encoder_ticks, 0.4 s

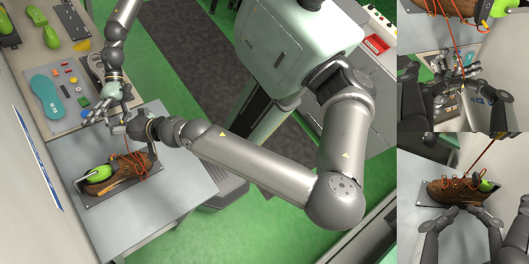R joints 49 62 -75 106 -19 13 111, 550 -114 942, 35 83 -44, 85 -9 51, 13, tips 0 -16 145, 23 102 129, 0 15 147, -23 102 129. L joints 105 33 -115 112 -25 -3 -18, 555 -54 1047, 27 -66 -70, 94 3 33, 0, tips 0 11 129, 23 -85 142, 0 -7 131, -23 -84 142. Torso joints 778. Base. Camera 713 323 1779, -41 -30 -86, -82 54 20
2607,2755,1190,3258,1831,2194,3307,13,0,-16,145,23,102,129,0,15,147,-23,102,129,3242,2422,740,3317,1760,2017,1849,0,0,11,129,23,-85,142,0,-7,131,-23,-84,142,778,0,0,2048

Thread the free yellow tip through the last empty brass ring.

2607,2759,1190,3254,1831,2202,3305,13,0,-16,145,23,102,130,0,15,147,-23,102,130,3275,2551,785,3332,1848,2187,1818,0,0,8,127,23,-85,142,0,-1,128,-23,-85,141,780,0,0,2048
